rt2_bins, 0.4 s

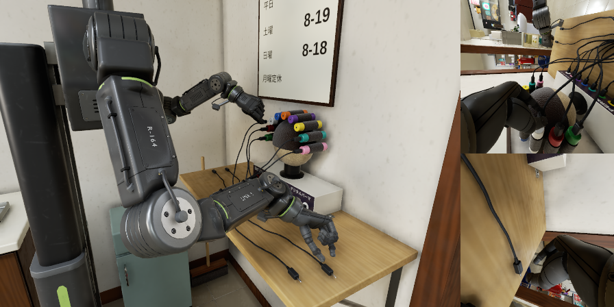R 461 -355 43, 0 -68 -73, 100 0 0, 10, tips 13 23 105, 13 56 105, 6 37 63, -9 34 55, -18 33 50. L 554 70 283, 69 0 -73, -1 100 0, 3, tips 13 -28 104, 14 -49 105, 6 -38 52, -8 -36 47, -18 -35 43. Base. Camera 43 -704 444, 43 86 -29, 89 -45 -2

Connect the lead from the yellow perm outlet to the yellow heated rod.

0 127 129 111 128 128 118 223 128 128 128 128 128 128 128 128 128 128 128 128 128 128 128 130 127 127 128 128 128 255 128 128 128 128 128 128 128 128 128 128 128 128 128 128 128 128 128 128
